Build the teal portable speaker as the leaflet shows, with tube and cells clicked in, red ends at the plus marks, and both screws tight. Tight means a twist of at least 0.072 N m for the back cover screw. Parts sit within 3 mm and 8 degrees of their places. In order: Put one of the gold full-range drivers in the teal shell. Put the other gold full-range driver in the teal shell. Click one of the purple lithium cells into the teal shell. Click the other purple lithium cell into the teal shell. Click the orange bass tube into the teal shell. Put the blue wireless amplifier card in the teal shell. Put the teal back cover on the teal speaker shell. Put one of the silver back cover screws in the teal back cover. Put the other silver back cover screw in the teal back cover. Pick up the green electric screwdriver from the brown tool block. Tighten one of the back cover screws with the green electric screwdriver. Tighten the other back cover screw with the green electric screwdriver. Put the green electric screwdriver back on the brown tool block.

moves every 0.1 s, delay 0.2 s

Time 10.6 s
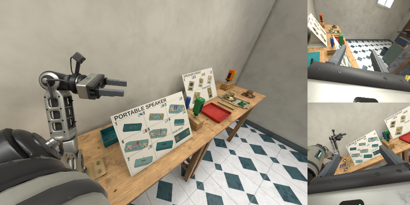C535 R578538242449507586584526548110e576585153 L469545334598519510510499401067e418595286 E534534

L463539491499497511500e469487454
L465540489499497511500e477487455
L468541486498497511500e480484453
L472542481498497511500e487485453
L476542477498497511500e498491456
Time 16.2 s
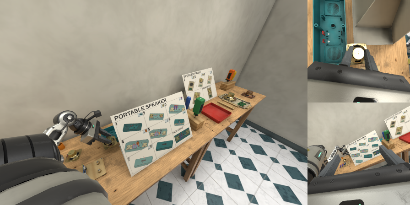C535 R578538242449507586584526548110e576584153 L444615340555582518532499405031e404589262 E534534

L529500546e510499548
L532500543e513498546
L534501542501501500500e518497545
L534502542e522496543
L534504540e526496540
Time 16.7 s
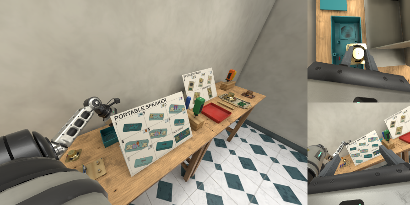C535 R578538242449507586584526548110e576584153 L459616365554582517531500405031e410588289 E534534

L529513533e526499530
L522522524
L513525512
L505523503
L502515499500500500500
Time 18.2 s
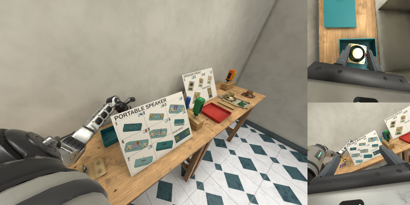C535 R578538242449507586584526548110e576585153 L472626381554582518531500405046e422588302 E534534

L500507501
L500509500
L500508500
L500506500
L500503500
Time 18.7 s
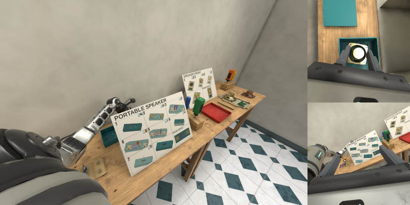C535 R578538242449507586584526548110e576585153 L472630381554582518531500405046e423589302 E534534

hold
hold
L500500500499500500460
L500500500499500500460
L500500500500500500469
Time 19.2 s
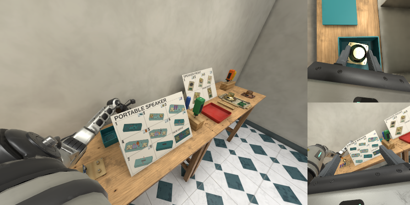C535 R578538242449507586584526548110e576585153 L472630381554582517531500405031e423589302 E534534

hold
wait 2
L500497500
L500495500500499500500
L501495500500494499500
L501497500500489499500
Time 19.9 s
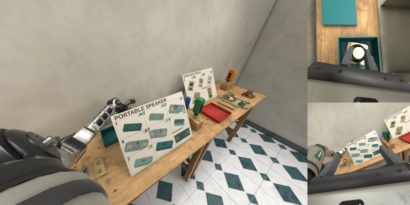C535 R578538242449507586584526548110e576584153 L472629381554582518532500405031e423589302 E534534

L501498500500487500500
L501497499500487500500
L501498499500492500500
hold
hold
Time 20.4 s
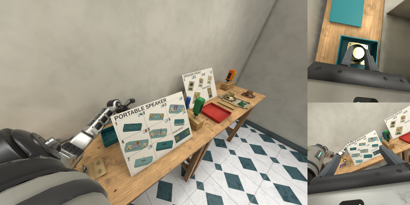C535 R578538242449507586584526548110e576585153 L472628381550582528550499413031e422591297 E534534

hold
L500502500
L500504500
L501505499501500500500
L500505499
L500505500e504503498
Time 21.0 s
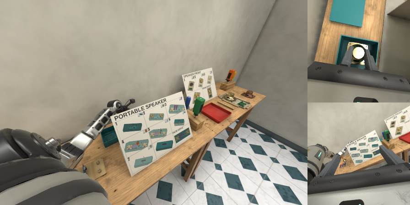C535 R578538242449507586584526548110e576585153 L472629381550582529550499414031e422591297 E534534

L500506500
L500505500
L500503500
hold
hold
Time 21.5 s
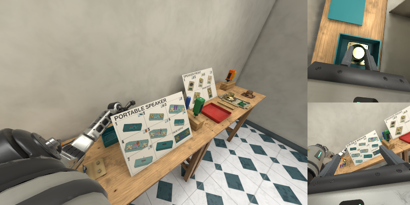C535 R578539242449507586584526548110e576585153 L472632381550581529550500413031e423592296 E534534

L500500500500500500500
hold
hold
hold
L500500500500500500510
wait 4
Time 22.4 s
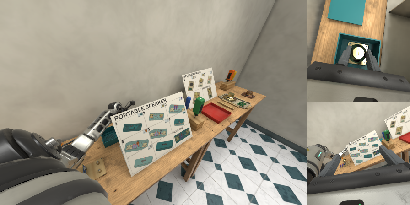C535 R578539242449507586584526548110e576585153 L472632381550581529550500413041e423592296 E534534

hold
L500490500
L497481498
L484480490499500502500
L470485479497501504500
L460491472497501505500e473493479
L455498470497501506503e474494473
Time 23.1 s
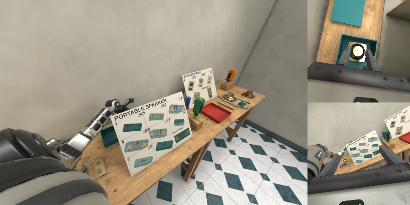C535 R578539242449507586584526548110e576585153 L465624376548583527550500413041e416590294 E534534

L454501469496501506500e475493472
L454502468496501506503e477492471
L453502468497501506500e480492470
L453502468496501505500e483492470
L453502468496501505500e485492471
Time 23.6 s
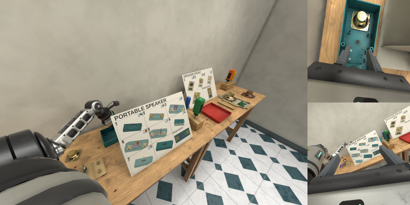C535 R578539242449507586584526548110e576585153 L443624361540589522549500413046e403586278 E534534

L453502469497501506506e487491471
L454502468497502506500e489490472
L454502468496502506500e491490473
L453502468496501506500
L453502469497500506500
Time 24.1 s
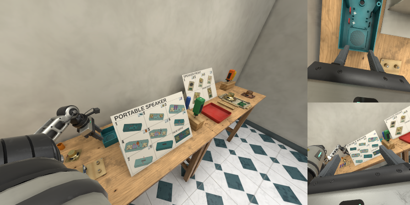C535 R578539242449507586584526548110e576585153 L417624344531594516546500411052e396581262 E534534

L456502471497500506500
L461503473497501506500
L470506479497501504500
L480508487498501503500
L490506494
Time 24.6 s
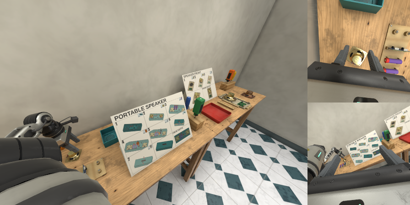C535 R578539242449507586584526548110e576585153 L394625328521597511545500411052e393575251 E534534

L497502498
hold
hold
L500506501500499500500
L500513501500498501500e504507501
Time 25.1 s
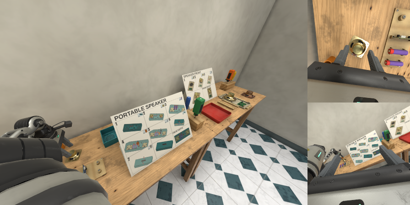C535 R578539242449507586584526548110e576585153 L390627326519598509545500411052e393575250 E534534

L500514500e505507501
L500511500500500500500
L500507500
L500504500
hold
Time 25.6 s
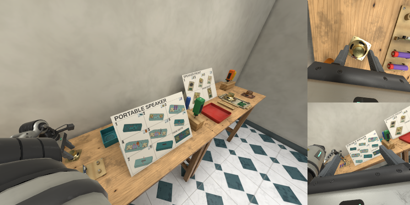C535 R578539242449507586584526548110e575585153 L390633326518598510546500411052e394577250 E534534

hold
L500500500500500500460
L500500500500500500460
L500500500500500500463
hold
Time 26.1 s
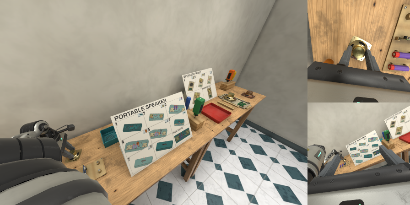C535 R578539242449507586584526548110e575585153 L390634326518598510546500411031e394577250 E534534

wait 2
L501492501500494500500
L502484502500488500500
L503482503500484500500
L505483505500482500500
L509485507500482500500
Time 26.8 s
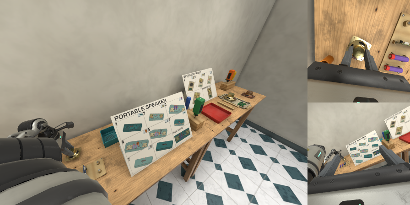C535 R578539242449507586584526548110e575585153 L391628327516598512559500419031e395577249 E534534

L511487509500482500500
L513489510500481500500e505509506
L514491511500481500500e506510508
L514494511500482500500e506509508
L514495511500482500500
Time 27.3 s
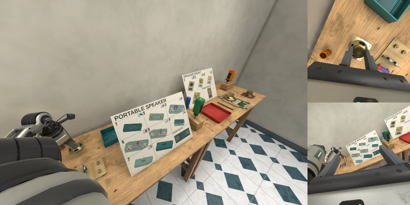C535 R578539242449507586584526548110e576585153 L398621332510598518586500448031e397581251 E534534

L514496511500481500500
L515496511501481500500
L515497511500482500500
L515498511500482500500
L515499512500481500500
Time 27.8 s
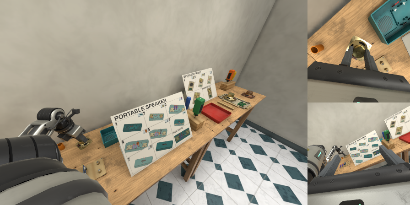C535 R578539242449507586584526548110e575585153 L405620338504598520597501478031e400585257 E534534

L515499511500481500500e499501513
L515499511500482500500e495495513
L514499510500482499500e493492514
L515499511501481499500e491489515
L515500511500481500500e493491517
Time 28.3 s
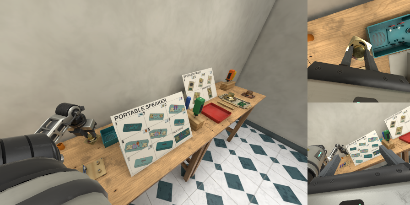C535 R578539242449507586584526548110e576585153 L413619344497598520599500513031e400585265 E534534

L515499511500481500500e495491520
L515499510500481500500e497493520
L515500510500481500500e497491521
L515500511500481500500e495487523
L515500511501482499500e497487523
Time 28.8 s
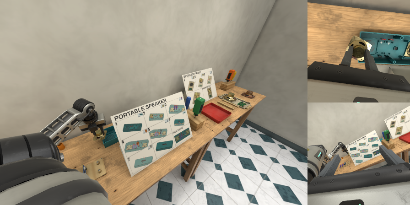C535 R578539242449507586584526548110e576585153 L422619350489598518586501551031e397580276 E534534

L514502509501482499500e499489522
L512509508500483500500e501492519
L509516506500486500500e505499514
L505520503500492500500
L501520500
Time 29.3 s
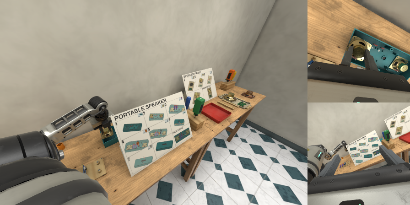C535 R578539242449507586584526548110e576585153 L428623354484598514568500573031e397575287 E534534

L500512500
L500504500
hold
hold
L501501499
L502503498500500499500
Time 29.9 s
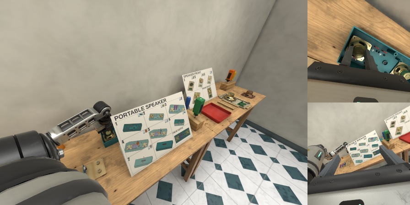C535 R578539242449507586584526548110e576585153 L429629355484598514567500574031e398577286 E534534

L502505499
L501505500
L500505500
L499505500
L500505499
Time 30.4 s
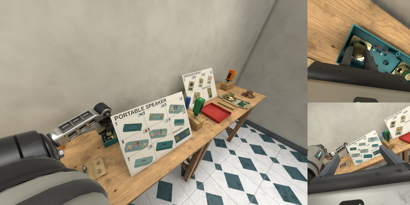C535 R578539242449507586584526548110e576585153 L429631354485598514567500574031e399578286 E534534

L500505500
hold
L500502500
hold
hold
L500500500
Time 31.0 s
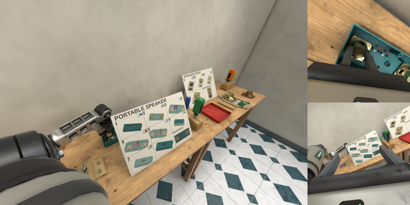C535 R578539242449507586584526548110e576585153 L429633354485598514567500574031e399578286 E534534

hold
hold
hold
L500500500500500500510
L500500500500500500509
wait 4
L500490500
L498481498
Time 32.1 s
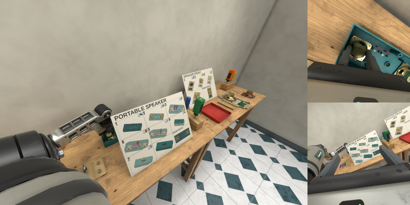C535 R578539242449507586584526548110e576585153 L429633354485598514567500574040e399578286 E534534

L488481486498502500500
L477486472496504499500
L469493463495505499500
L466499459494505500497
L468503456494505500500
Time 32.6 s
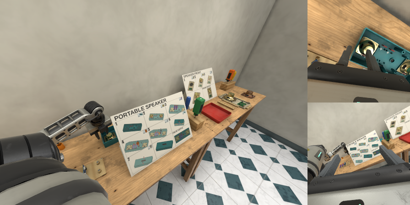C535 R578539242449507586584526548110e576585153 L420625344487599510570502571040e393574275 E534534

L471503454494505500497
L475503452494505500500
L478503450494505501500e503494452
L483503448494505501500e512501450
L488503447494505500495e519504450
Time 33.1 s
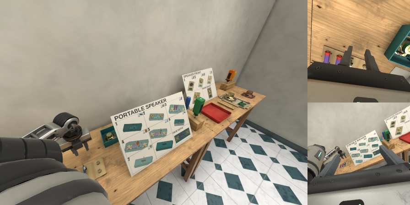C535 R578539242449507586584526548110e576585153 L404626315487599500578510562035e390571249 E534534

L491503449494505500500e523504453
L492504454494504501500e524504459
L495507465495503501500e522505470
L497509477497502500500e514501481
L499507489498501500500e506500491
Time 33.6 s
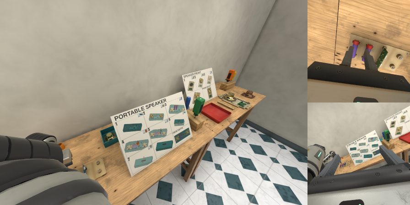C535 R578539242449507586584526548110e575585153 L400628292486599492582516555030e402573225 E534534

hold
L500500500
hold
L500501501
L499507502500501500500
L498514502501502500500
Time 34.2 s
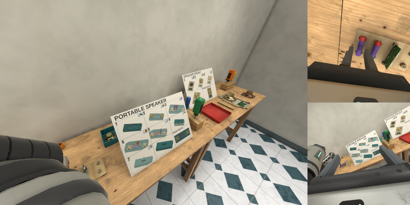C535 R578539242449507586584526548110e576585153 L400630289486599490582517554030e404573223 E534534

L499514501501502501500
L500511500
L500508500500500500500
hold
L500501500
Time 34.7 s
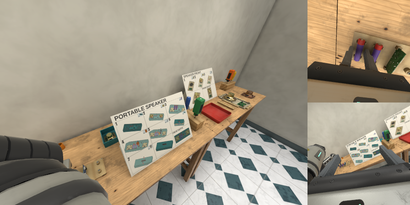C535 R578539242449507586584526548110e576585153 L399636290485598491584517552030e405574223 E534534

L500501500500500500470
hold
hold
hold
hold
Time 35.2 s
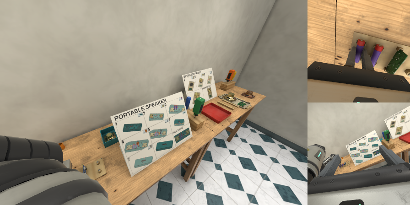C535 R578539242449507586584526548110e576585153 L399637290485598491584517552017e405574223 E534534

hold
L500490500
L501480503
L507476513
L515476525
L521482535
L523489541
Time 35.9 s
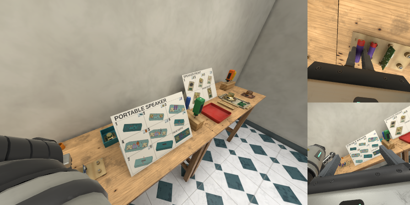C535 R578539242449507586584526548110e576585153 L404626298485598492584517552017e401575229 E534534

L525494544e482505556
L525497544e477489560
L525499544e479482561
L525499544e487482560
L526499544e494481560
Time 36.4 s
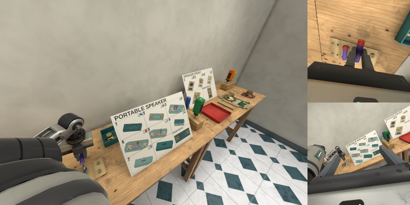C535 R578539242449507586584526548110e576585153 L416624319484598491583518552017e391574260 E534534

L526499543e498475560
L526499543e505477557
L526499543e512482552
L523499538e513480545
L518499532e514485535
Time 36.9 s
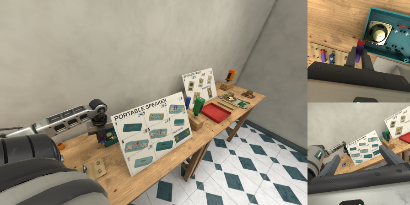C535 R578539242449507586584526548110e576585153 L430624343484598491583518552017e393563293 E534534

L516501529501500499500
L516507529
L516514526501500500500
L511518516
L504519505
